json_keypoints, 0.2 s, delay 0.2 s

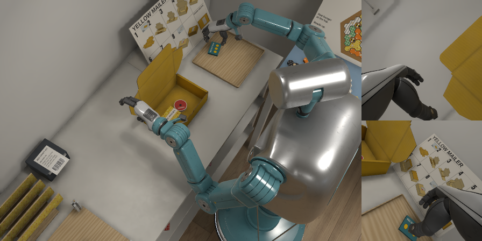R 570 -341 911, 0 0 -100, 96 29 0, 54, tips 15 13 125, 21 81 125, 4 82 125. L 596 202 1049, 71 0 -71, -71 0 -71, 73, tips 15 -3 124, 21 -91 126, 4 -91 125. Base. Camera 42 718 2365, 26 -39 -88, -82 -57 1
{"right": {"points": [570.1, -341.3, 1030.9, 534.9, -351.7, 910.9, 605.6, -330.5, 911.0], "thumb": [15.2, 13.0, 124.6], "index": [21.0, 81.3, 125.5], "middle": [3.9, 82.4, 125.2]}, "left": {"points": [510.8, 202.1, 1133.9, 562.5, 201.9, 1016.0, 628.5, 201.5, 1081.8], "thumb": [15.1, -2.7, 124.5], "index": [21.4, -90.8, 125.5], "middle": [4.1, -90.9, 125.1]}, "base": [0.0, 0.0, 0.000]}

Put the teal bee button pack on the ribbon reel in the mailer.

{"right": {"points": [576.9, -373.6, 992.9, 541.9, -384.8, 872.9, 612.1, -362.1, 872.9], "thumb": [15.2, 12.6, 124.6], "index": [21.0, 81.0, 125.5], "middle": [3.9, 81.1, 125.2]}, "left": {"points": [510.9, 202.0, 1133.8, 562.7, 201.8, 1016.0, 628.5, 201.5, 1081.6], "thumb": [15.2, -2.6, 124.5], "index": [21.3, -91.0, 125.5], "middle": [4.2, -91.2, 125.0]}, "base": [0.0, -0.1, 0.000]}
